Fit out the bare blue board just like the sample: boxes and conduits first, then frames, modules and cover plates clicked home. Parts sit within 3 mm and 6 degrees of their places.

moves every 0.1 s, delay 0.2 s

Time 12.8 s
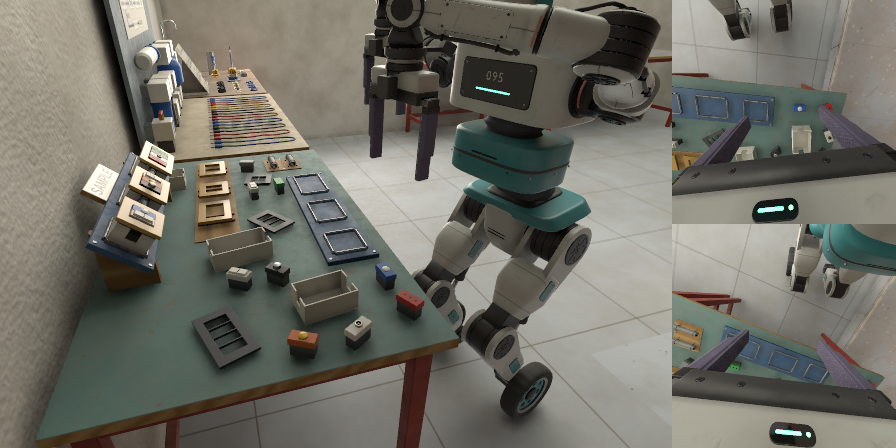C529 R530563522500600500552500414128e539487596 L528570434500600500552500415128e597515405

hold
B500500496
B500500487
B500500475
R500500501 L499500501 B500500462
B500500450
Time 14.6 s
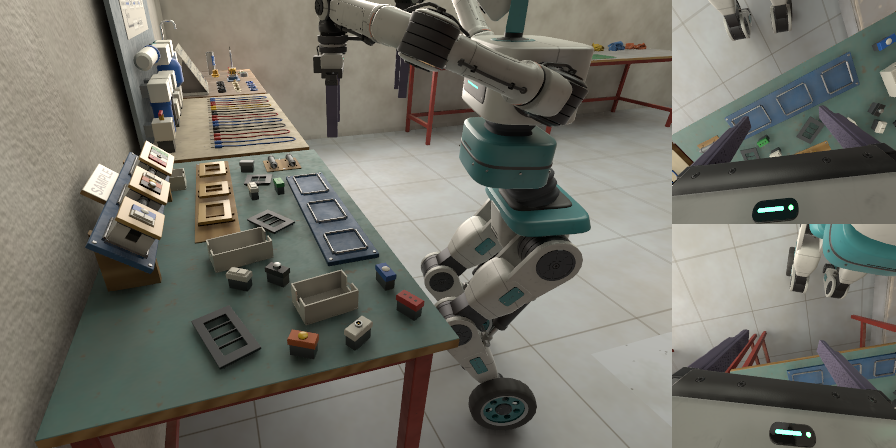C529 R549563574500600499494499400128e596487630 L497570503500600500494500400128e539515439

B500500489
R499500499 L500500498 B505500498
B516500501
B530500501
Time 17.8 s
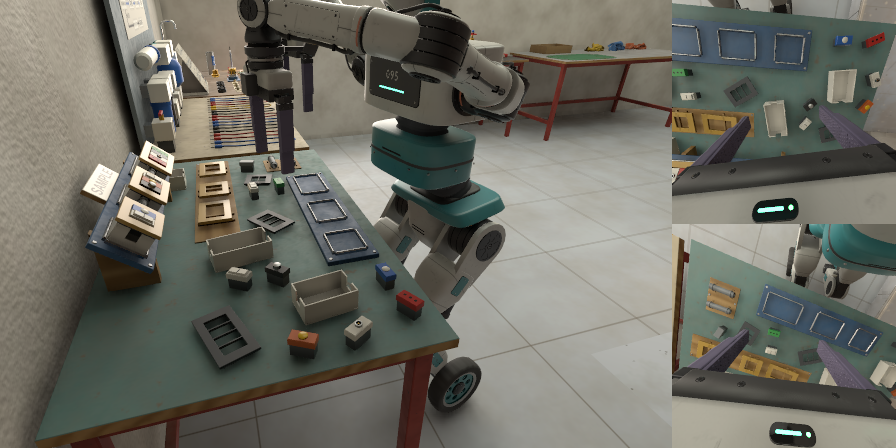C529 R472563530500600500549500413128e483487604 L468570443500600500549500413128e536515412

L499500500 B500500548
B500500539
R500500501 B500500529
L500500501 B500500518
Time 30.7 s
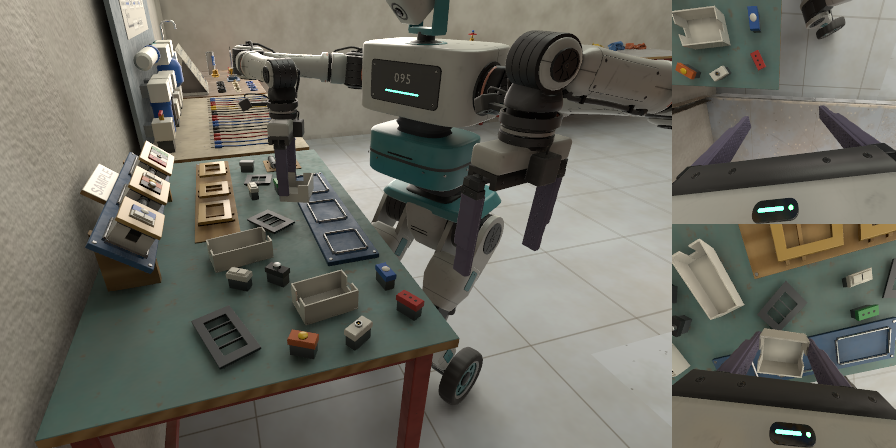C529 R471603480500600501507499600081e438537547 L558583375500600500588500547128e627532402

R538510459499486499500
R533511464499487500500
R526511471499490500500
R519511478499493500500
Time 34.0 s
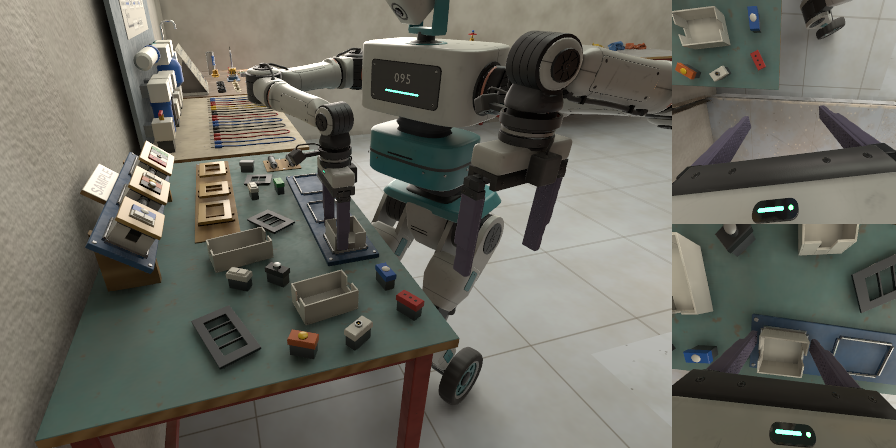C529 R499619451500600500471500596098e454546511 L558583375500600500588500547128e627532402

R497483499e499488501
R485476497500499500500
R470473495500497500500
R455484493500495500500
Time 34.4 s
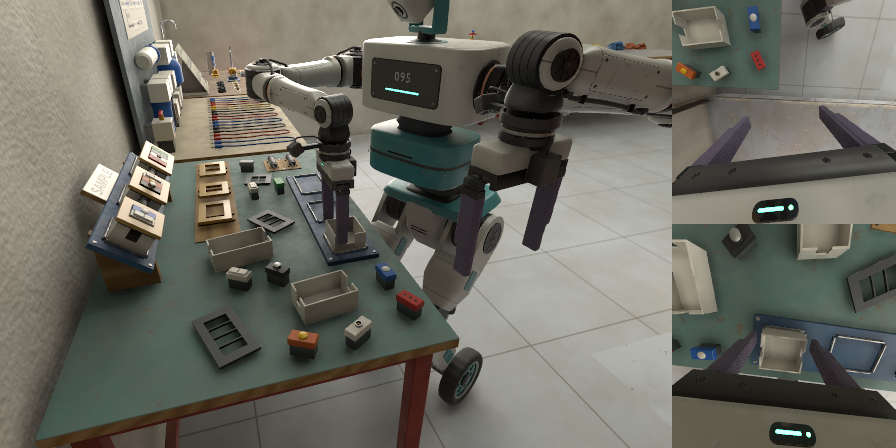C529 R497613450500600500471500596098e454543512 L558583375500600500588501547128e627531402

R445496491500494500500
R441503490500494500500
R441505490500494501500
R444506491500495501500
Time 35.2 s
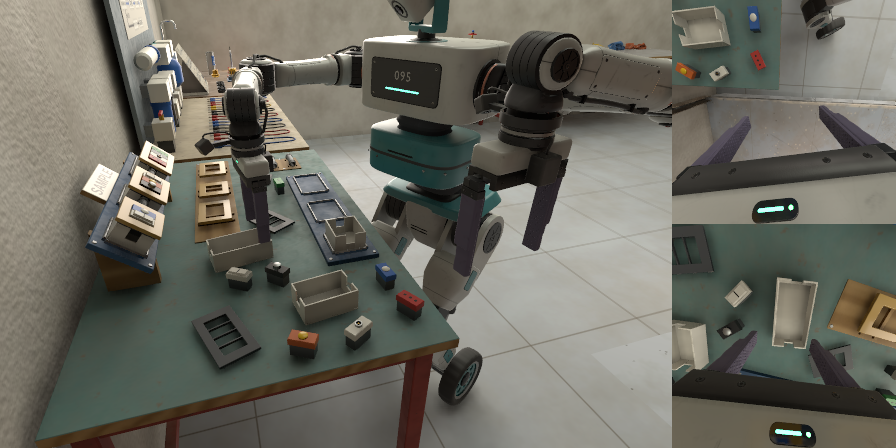C529 R454610443500600501457500590098e449541518 L558583375500600500588501547128e627531402

R487501498
R495500499
R499500499500499500500
hold
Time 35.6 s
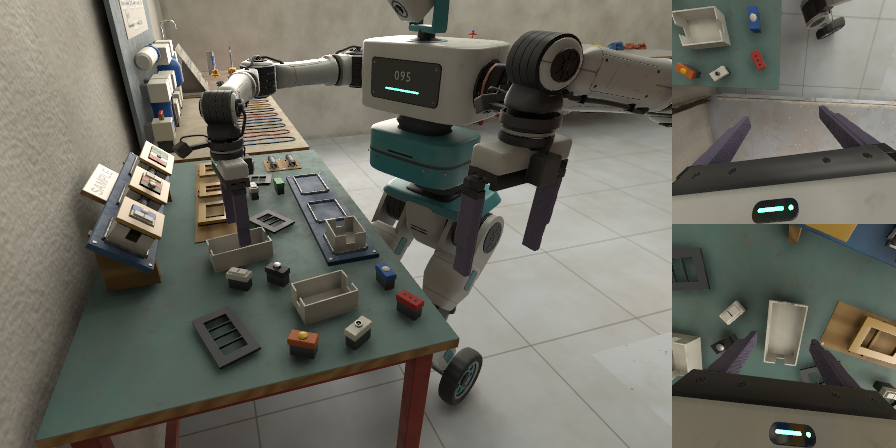C529 R445611442500600500455500589098e450542517 L558583375500600500588501547128e627531402

hold
hold
R500507500
R499514499
R499521499500499500500
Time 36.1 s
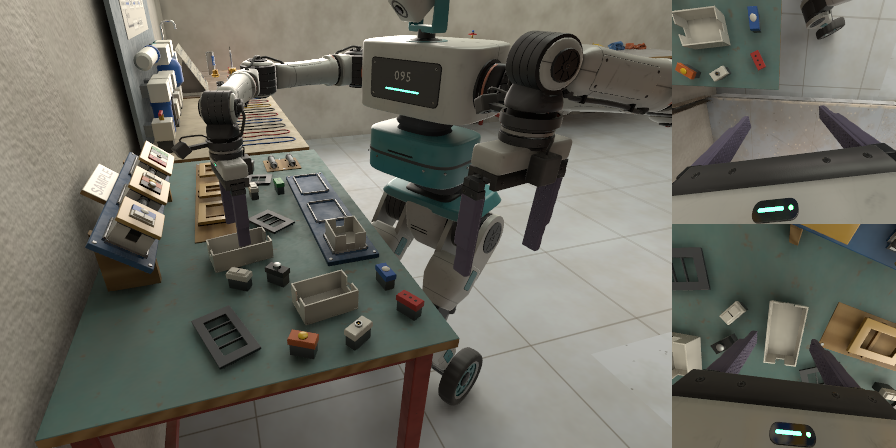C529 R445611442500600500454500589098e450542517 L558583375500600500588500547128e627531402

R500522500
R500517500
R500511500
hold
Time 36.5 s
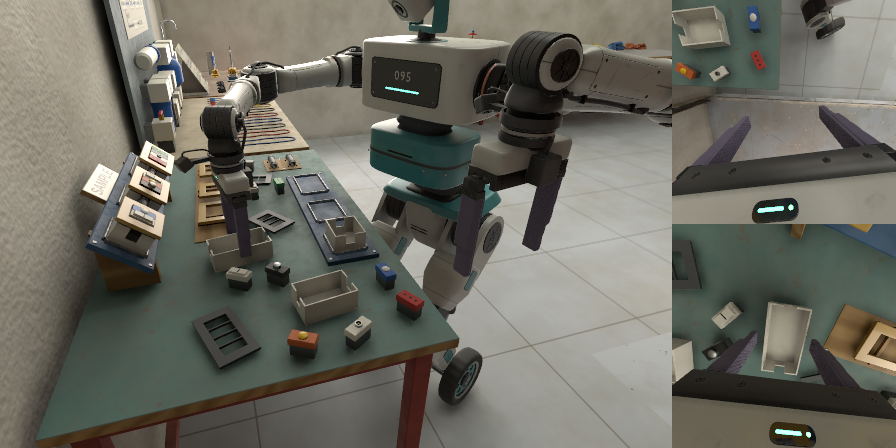C529 R445619441500600500453500588098e451546516 L558583375500600500588500547128e627531402

hold
hold
R500500500500500500460
R500500500500500500460
R500500500500500500460
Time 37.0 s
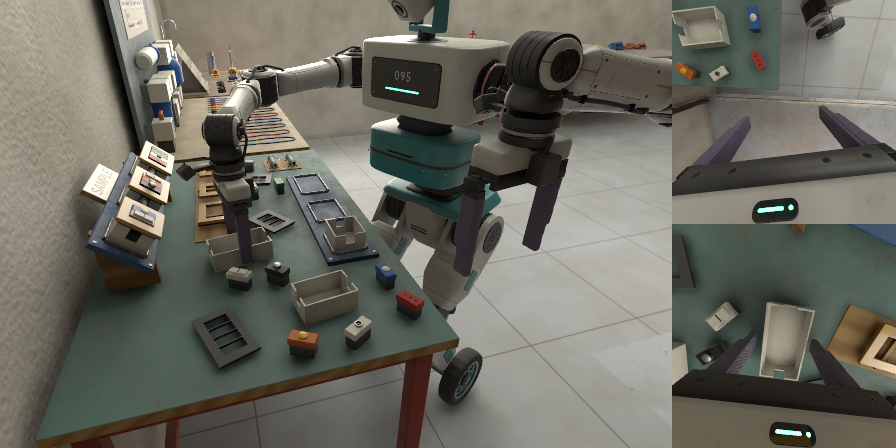C529 R445622441500600500453500588098e451548516 L558583375500600500588500547128e627531402

hold
hold
R500500500500500500460
R500500500500500500490
R500500500500500500490
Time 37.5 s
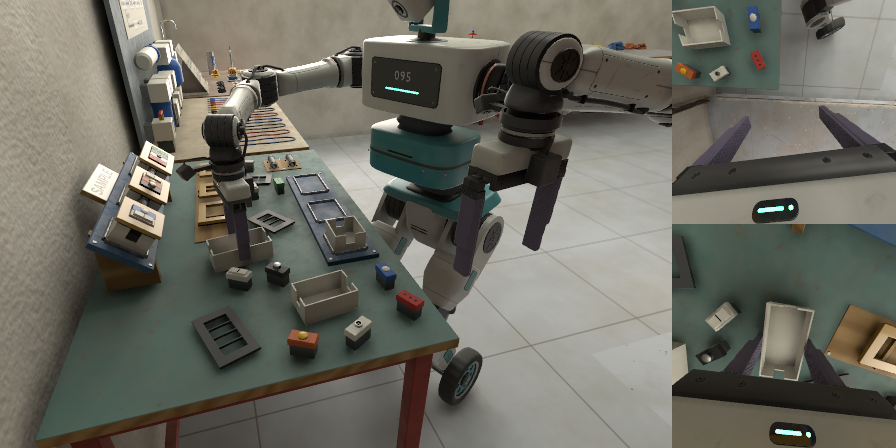C529 R445622441500600500453500588071e451548516 L558583375500600500588500547128e627531402

R500496500500500500490
R501488501500499500500
R507481509500491500500
R516479522500478500500
R523482532500468500500
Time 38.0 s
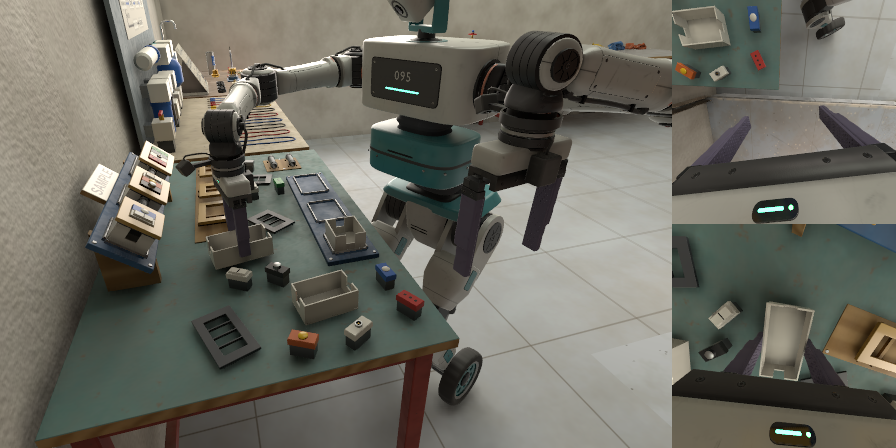C529 R446619442500600500451500587071e450546517 L558583375500600500588500547128e627531402

R526488536501463500500
R527493538501462500500
R528494539501462499500
R528494539501462499500
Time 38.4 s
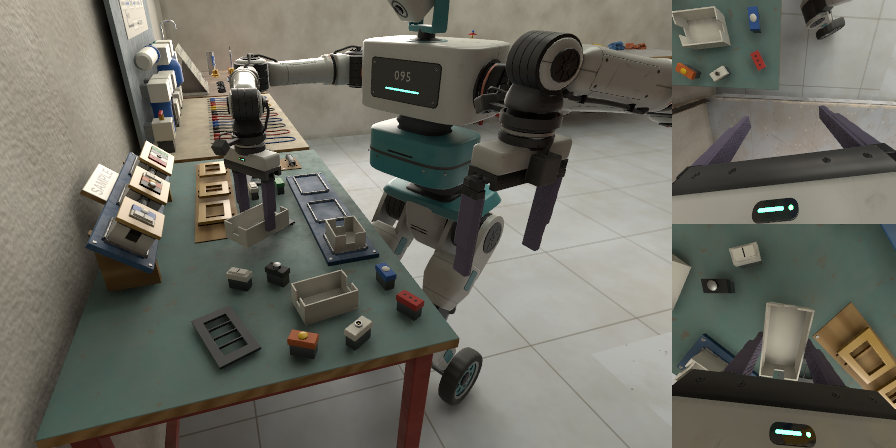C529 R455612456499600499416500554071e444542529 L558583375500600500588500547128e627531402

R528494538501462499500
R527494537501462499500
R527494537501461500500
R526494537501463500500e497493520
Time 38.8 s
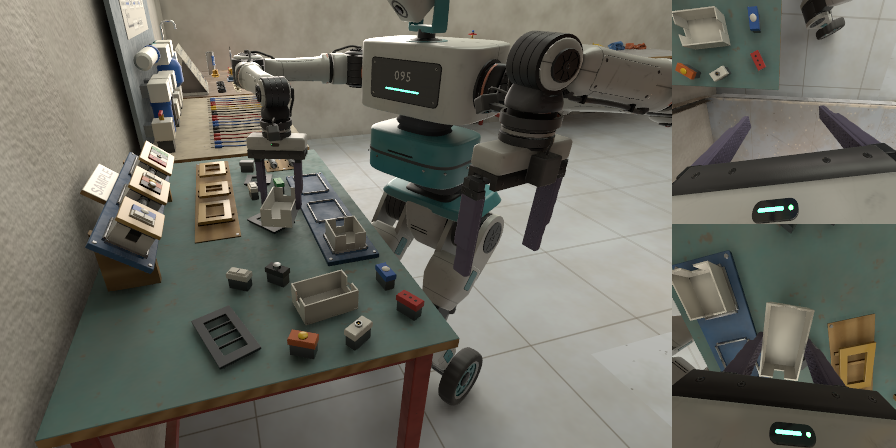C529 R466610470499600499400500507071e439541541 L558583375500600500588500547128e627531402

R525495534501466500500
R522496529502470499500
R517496523501476499500
R512497517501483500500
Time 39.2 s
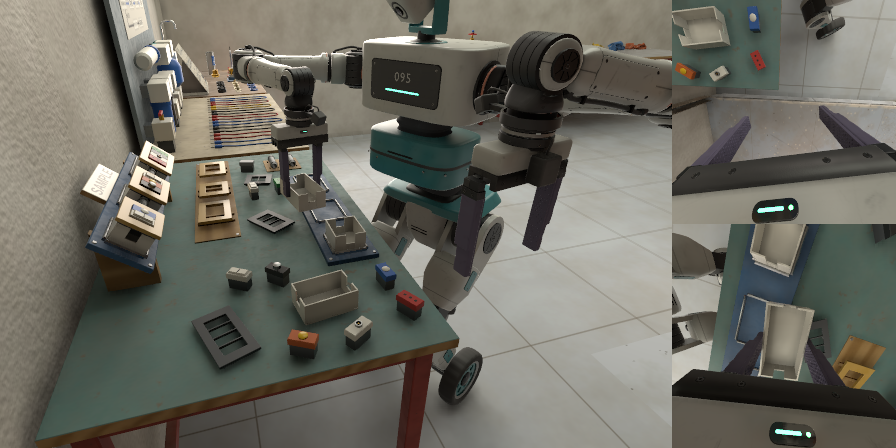C529 R478607488499600499414499448071e438539551 L558583375500600500588500547128e627531402

R508498511501489500500
R504499506501494500500
R502500502
hold
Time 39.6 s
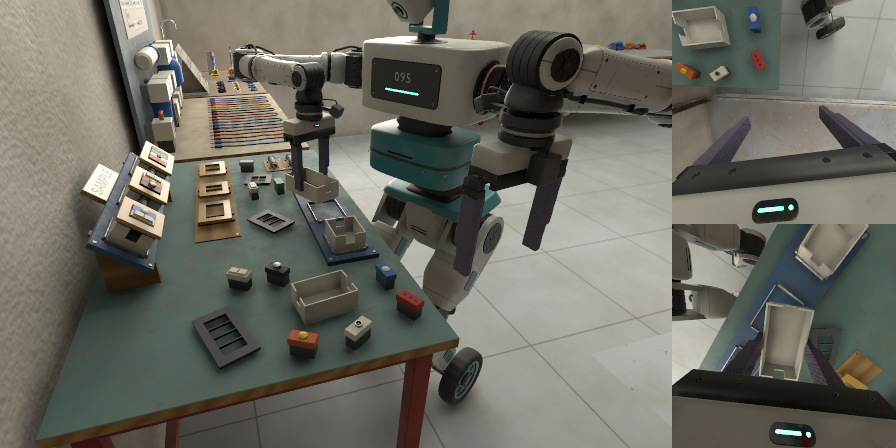C529 R483606494500600500429500430071e437539554 L558583375500600500588501547128e627531402

hold
hold
B500500496
B500500486
B500500471
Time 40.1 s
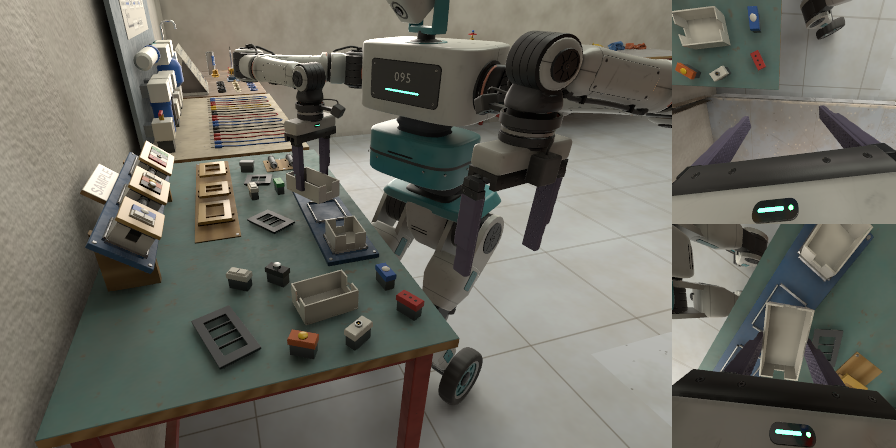C529 R483606494500600500429500429071e437539553 L558583375500600500588500547128e627531402

R499500501 B500500457
L498500500 B500500445
B500500436
B500500431
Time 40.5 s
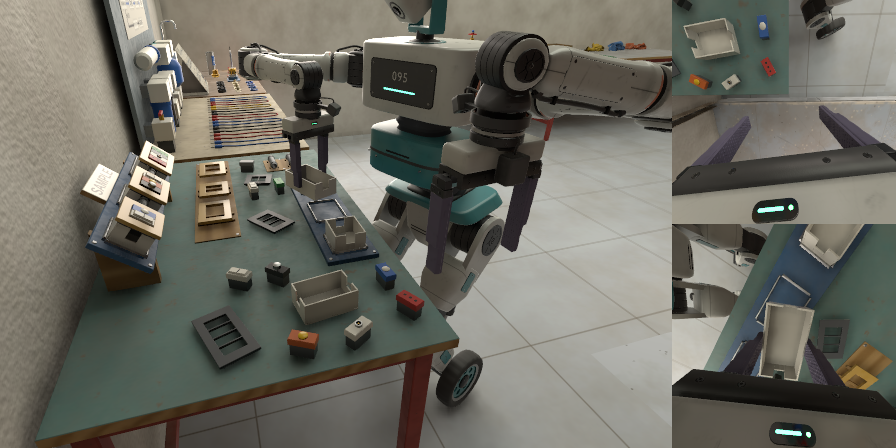C529 R481606501499600500424500435071e440539564 L546583376499600500592501540128e617531397

B500500429
B500500430
B500500435
L500500500500500500500 B500500443
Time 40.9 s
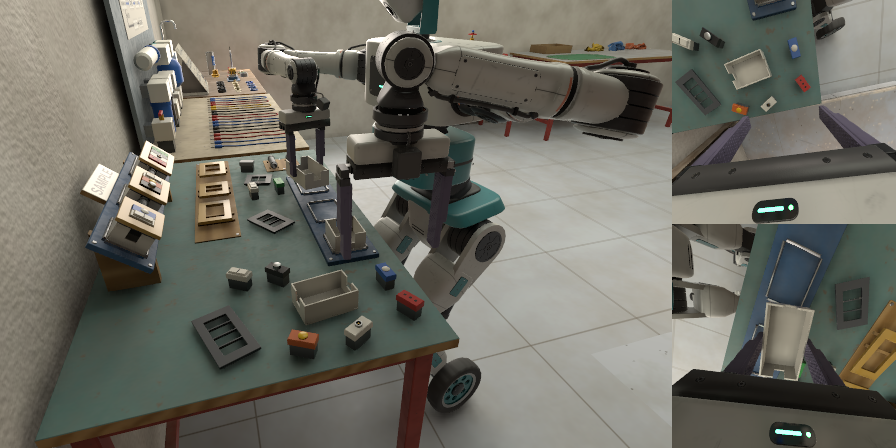C529 R478606519500600500412500452071e451539589 L516583383500600500598500520128e590531389

B500500455
L501500500 B500500468
B500500483
L501500499
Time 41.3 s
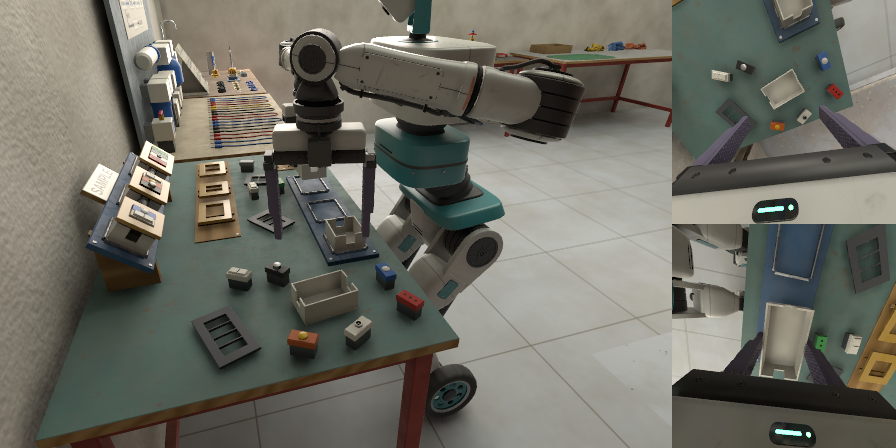C529 R478606534500600500405500468071e464539608 L492583393500600500600500503128e565531387

R500499499 L501500499
hold
hold
R500500500
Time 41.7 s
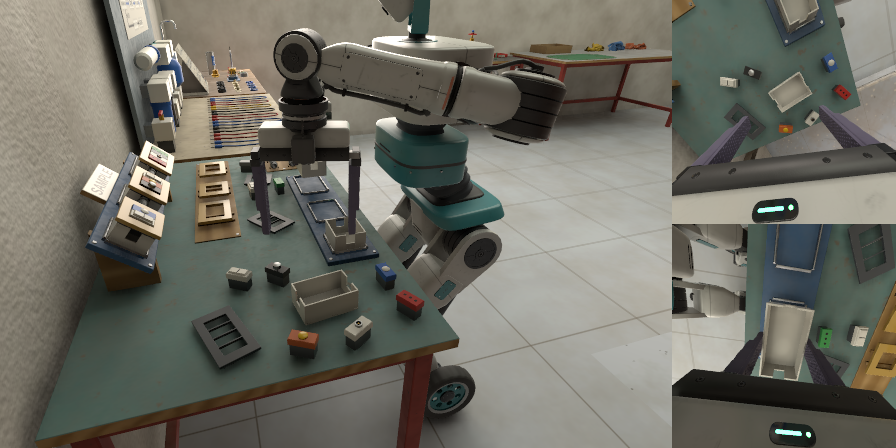C529 R478606537500600501404500471071e466539610 L488583395500600500600500500128e562531387

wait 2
R500505500
R500510501
R500513501
R500515502
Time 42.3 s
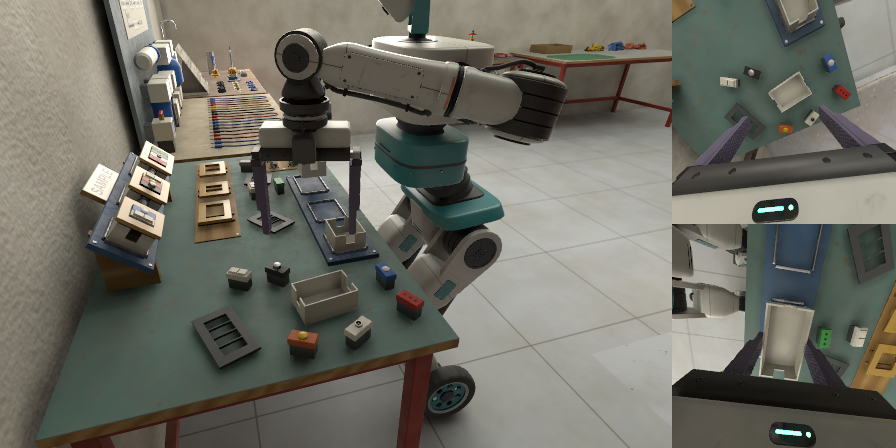C529 R478607537500600501404500471071e466540610 L488583395500600500600500500128e562531387

R500512501500501500500
R500507501
R500503500
hold
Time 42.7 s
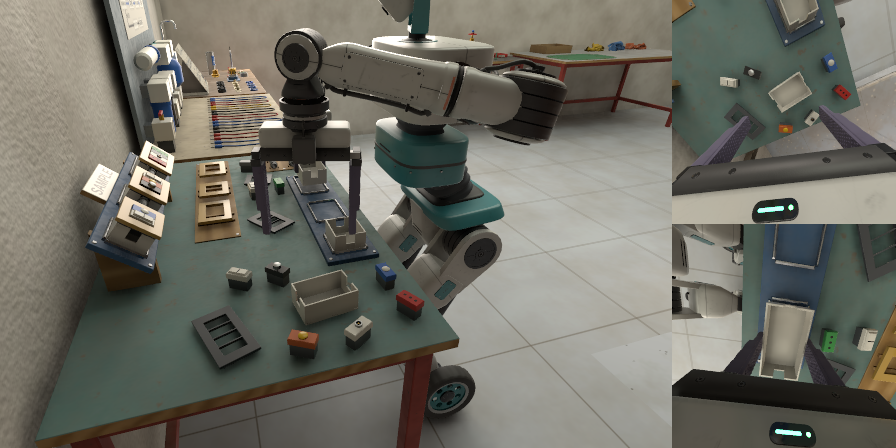C529 R478612537500600501404500472071e466543611 L488583396500600500600500500128e562531387

hold
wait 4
R500502499500499500500
R500506498500498500500
R500510499
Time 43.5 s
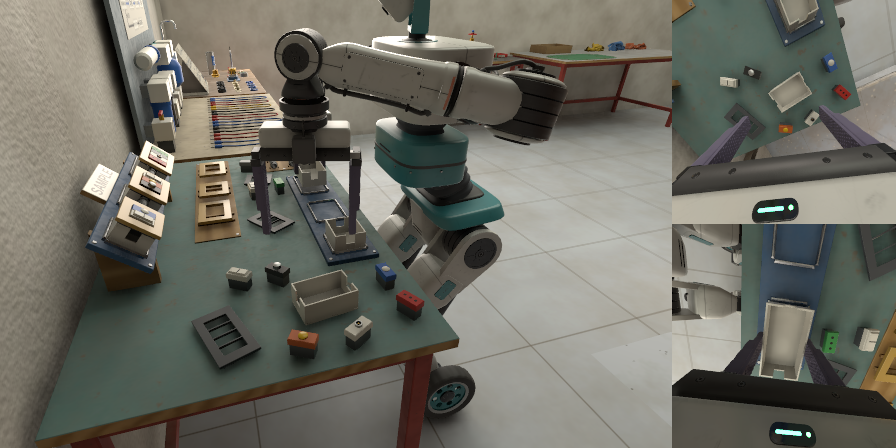C529 R478613537500600500404500472071e466543611 L488583395500600500600500500128e562531387

R500511499
R500510500
R500508500
hold
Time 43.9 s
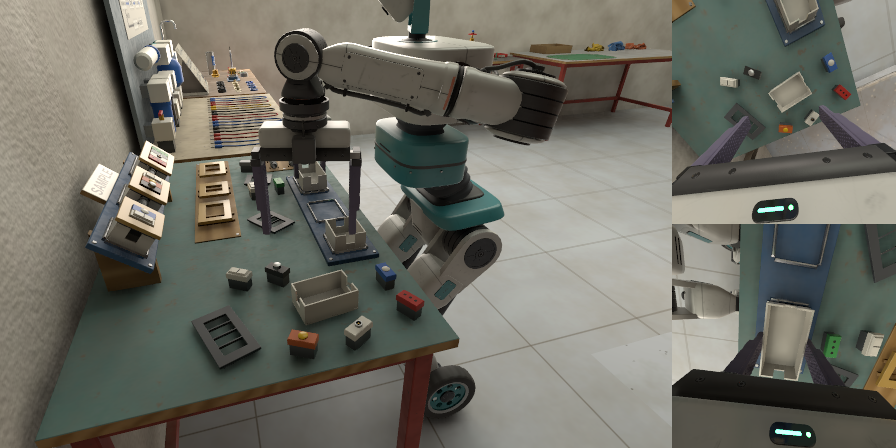C529 R478617537500600501404500470071e466545610 L488583396500600500600500500128e562531387

R500502500500500500500
hold
hold
R500501501500500500517 L501498501500505500470
R500500501 L502498502500511500500
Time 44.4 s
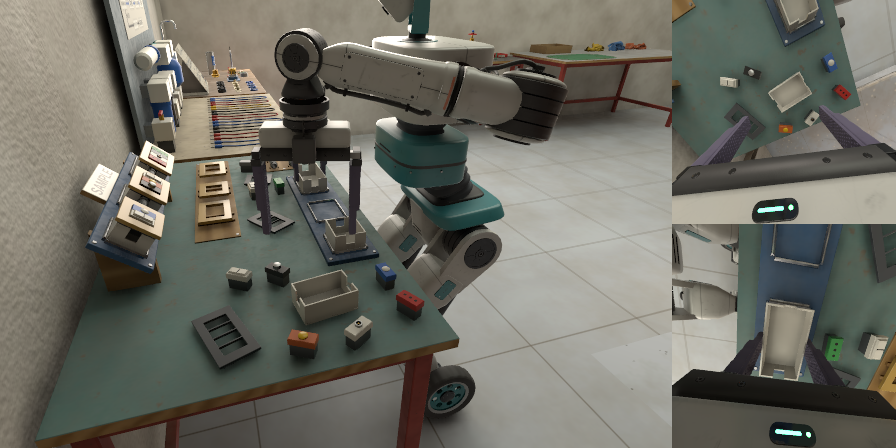C529 R478619536500600500405500470071e466546610 L488583395500600500600500500128e562531387

L503510503500522500500
L505525504500532500500
L506535505500538500500
L507539506500539500500
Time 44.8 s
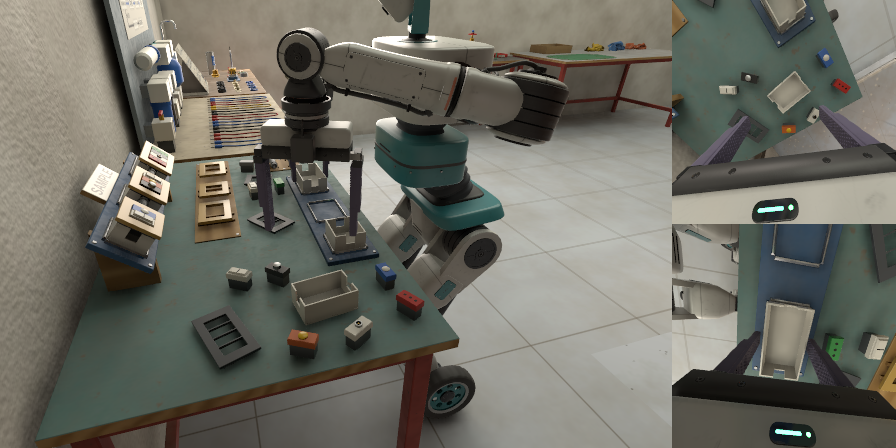C529 R478619537500600500405500470088e466546610 L489584396500600500598500482128e562532387

L507538506500537500500
R500498500 L506534505500534500500
R500491500 L504528504500529500500
R499483502 L503522503500522500500
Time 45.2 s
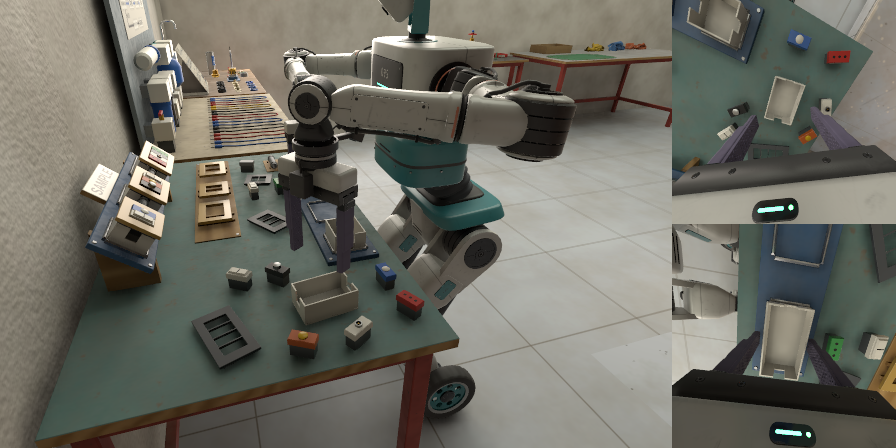C529 R478619537500600500405500470088e466546610 L492600399500600500573500431098e566537386

R492474512 L503514503500515500500
R482468524 L502508502500509500500
R474471535 L501504501
R470477543
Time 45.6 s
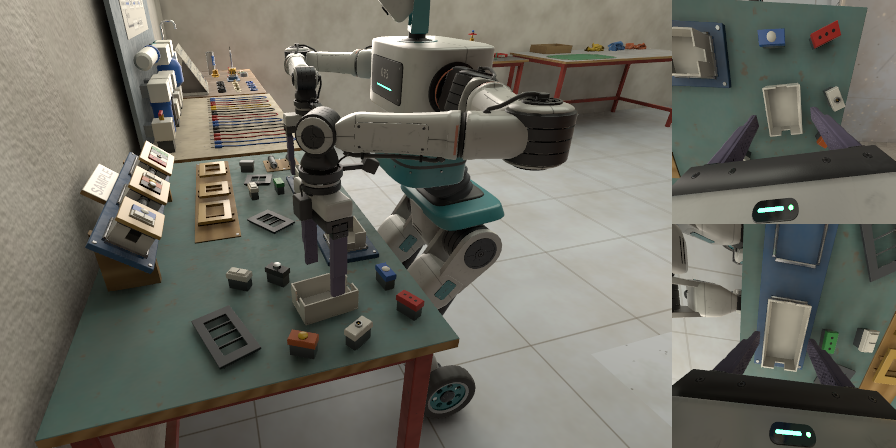C529 R477612539500600500405500470088e467543613 L494610400500600500545500411098e567540386

R468480546e528492536
R467480546
R467480546501500501500
R467481546
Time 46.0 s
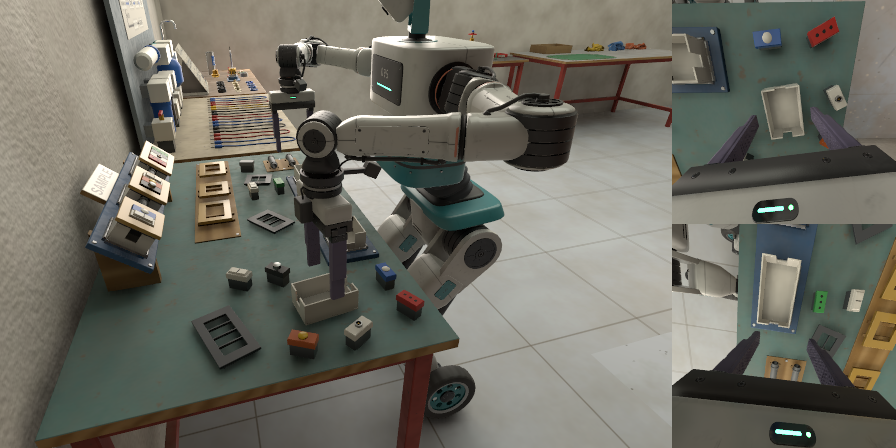C529 R464600556500600500405500470088e478539630 L494611400500600500542500409098e568540386

R467481546
R467481546
R469482543
R471484539
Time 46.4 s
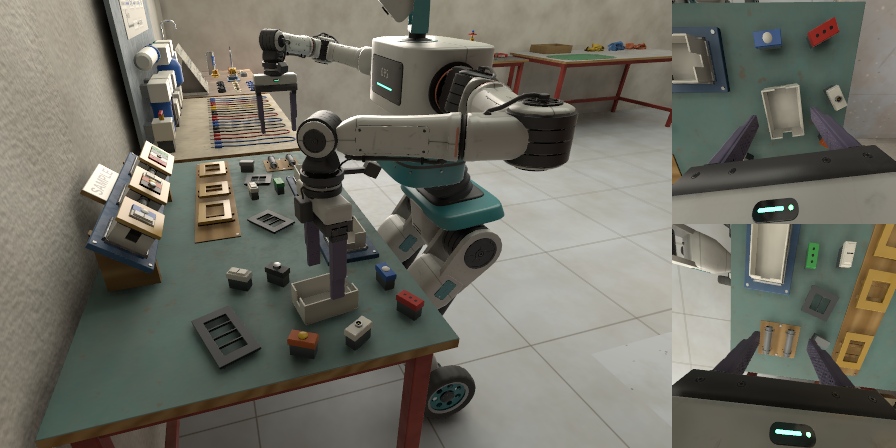C529 R450592576500600500405500470088e488538640 L494611400500600500542500409098e568540386

R476487532
R482490525
R488493516
R493495509
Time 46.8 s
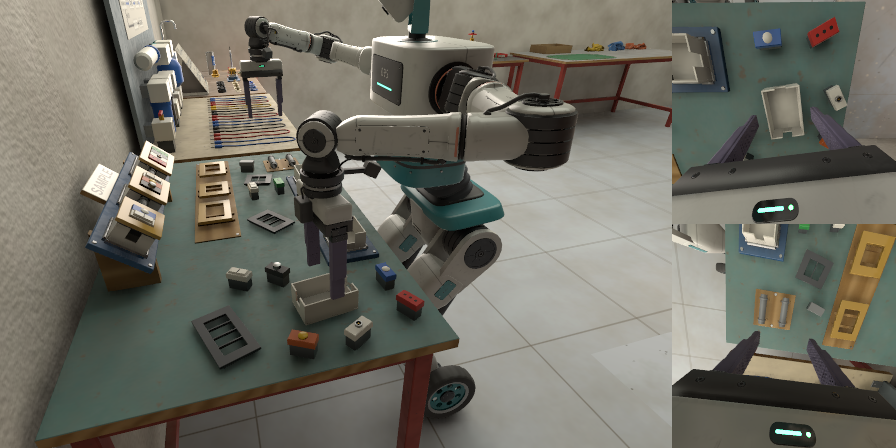C529 R439585592500600500405500470088e491538642 L494611400500600500542500409098e568540386

R496498504
hold
hold
hold
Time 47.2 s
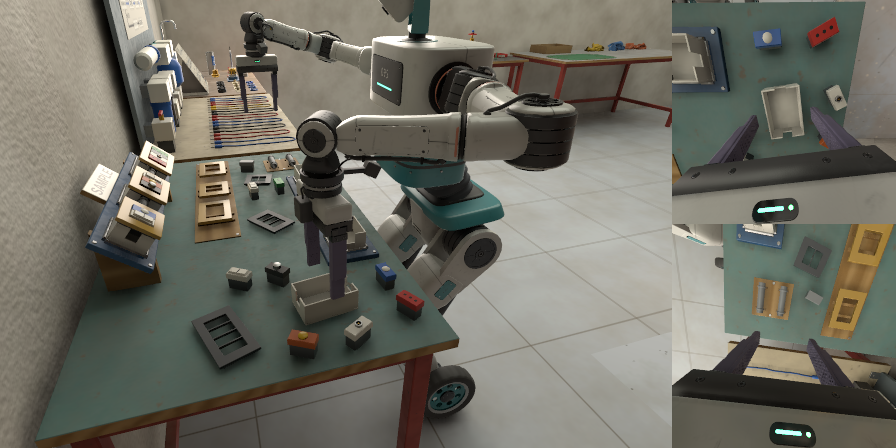C529 R434582598500600500405500470088e491537642 L494611400500600500542500409098e568540386

hold
L499506499
L499514499e499500500
L499520499e498501500
L499521500e498502500
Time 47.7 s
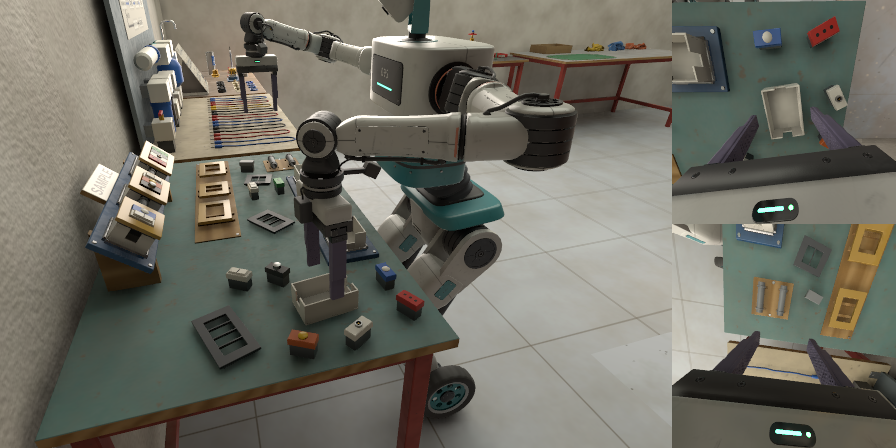C529 R434583598500600501405500470088e491537642 L494611400500600500542500409098e567540386

L500517500e498502500
R500499500 L500511500
hold
hold
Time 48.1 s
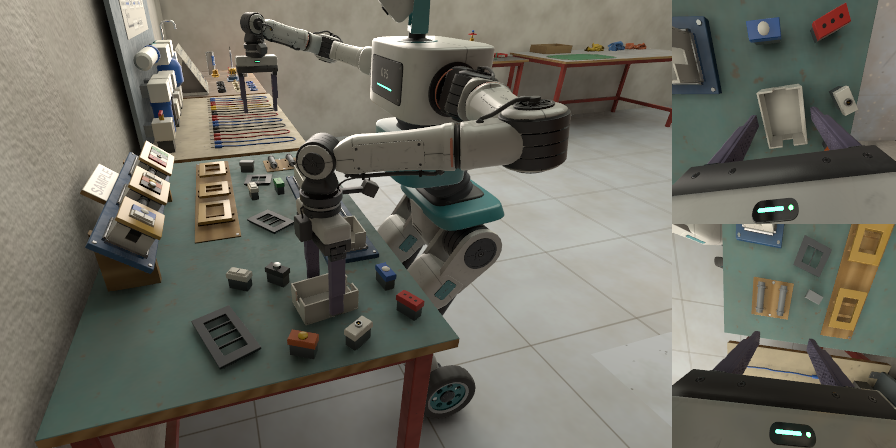C529 R434583598500600501405500470088e491538642 L493620400500600500542500409098e566541386

hold
L500500500500500500460
L500500500500500500460
L500500500500500500460
hold
L500500500500500500460
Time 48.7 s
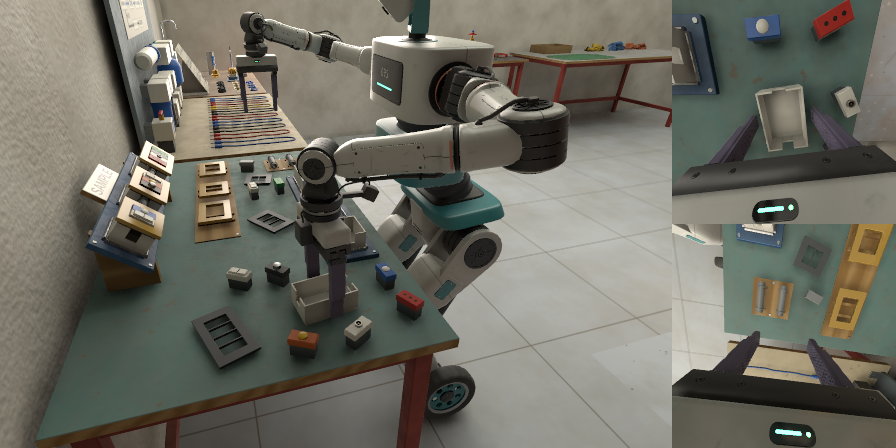C529 R434582598500600501405500470088e491537642 L493622400500600500542500409098e566541386

L500500500500500500460
L500500500500500500490
L500500500500500500490
L500496500500500500490
L500488500
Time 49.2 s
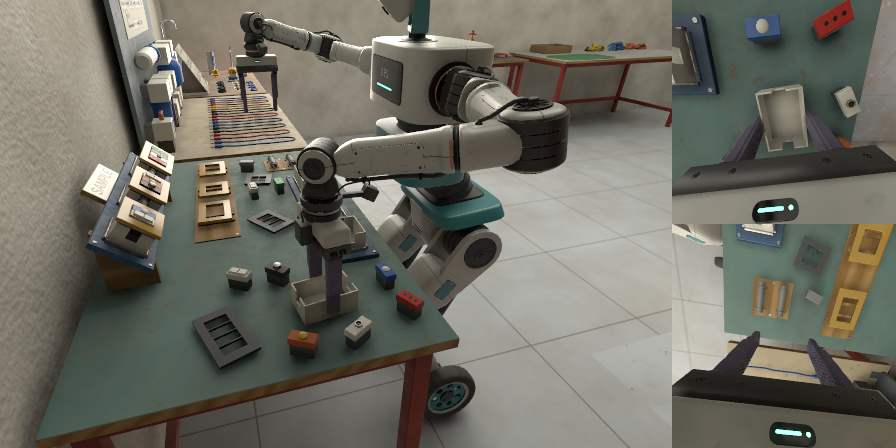C529 R434582598500600501405500470088e491537642 L493622400500600500542500409071e566541386

L500474504500498500500
L500460511500495500500
L499458523500490500500
L500467539500483500500
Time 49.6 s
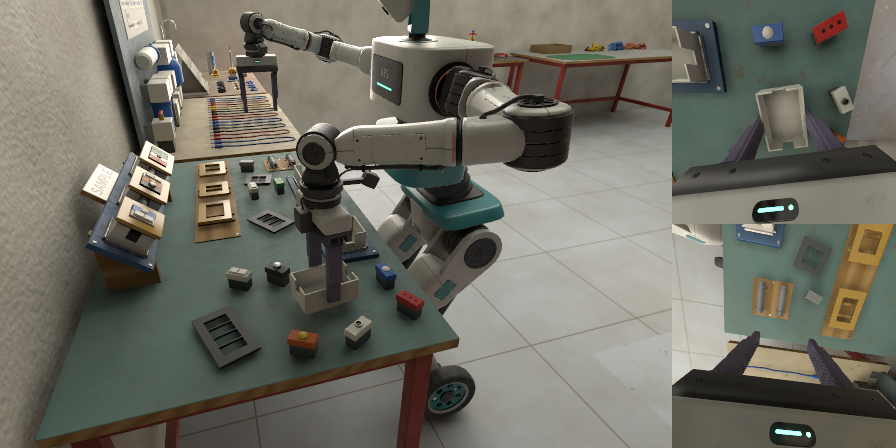C529 R434582598500600501405500470088e491537642 L493614401500600500544500410071e567540386

L500480551500477499500e481488502
L499492557501475499500e473488504
L499498559501474500500e471488505
L500500559501473500500e466489508
